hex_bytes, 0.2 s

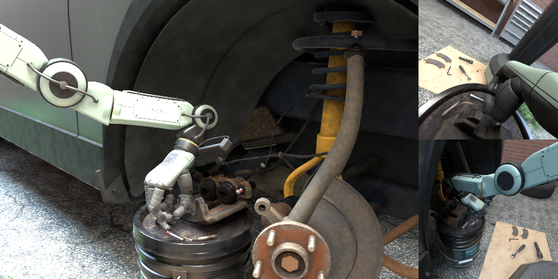R -85 431 917, 5 99 -14, -75 -5 -66, 1, tips 22 42 129, 24 71 131, 8 52 89, -13 48 80. Camera 833, 0 25 97, 100 -1 0

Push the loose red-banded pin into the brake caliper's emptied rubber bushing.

7ED7FA87B800800800FE9800800800800800800800800800800800800
